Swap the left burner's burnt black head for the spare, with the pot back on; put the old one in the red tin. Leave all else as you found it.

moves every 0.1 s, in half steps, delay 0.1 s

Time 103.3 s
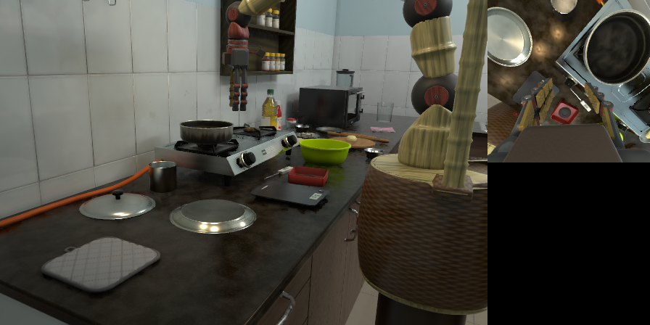C514 R494535589498600506470493595070e581425538

hold
hold
hold
hold
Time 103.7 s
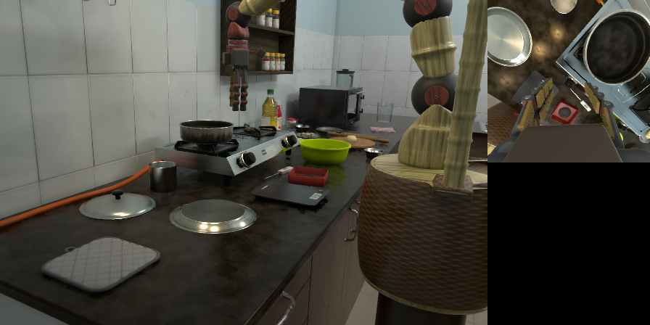C514 R495535589498600506470493595070e581425538

hold
hold
hold
hold
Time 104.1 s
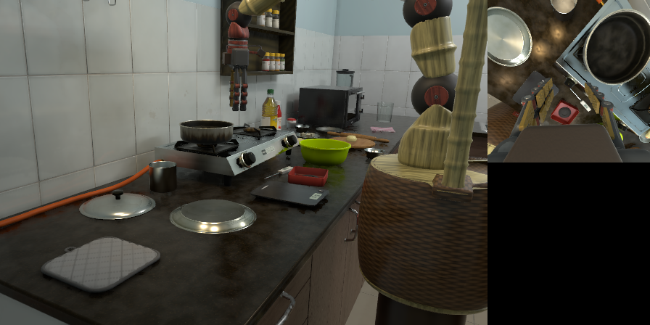C514 R495535589498600506470493595070e581425538

done
